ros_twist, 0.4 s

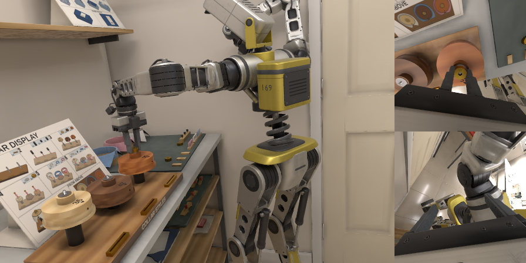R 176 -160 393, -72 -24 -64, -69 19 70, 110. L 193 493 157, 0 0 -100, 17 -99 0, 26. Base. Camera -804 872 467, 81 -53 -26, -57 -82 -11

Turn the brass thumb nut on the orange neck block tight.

right_twist: {linear: {x: 0.000, y: 0.000, z: 0.000}, angular: {x: 0.00, y: 0.00, z: 0.00}}
right_gripper: {position: 0.110}
left_twist: {linear: {x: -0.001, y: 0.001, z: 0.000}, angular: {x: 0.00, y: 0.01, z: -0.01}}
left_gripper: {position: 0.038}
cmd_vel: {linear: {x: 0.000, y: 0.000}, angular: {z: 0.000}}
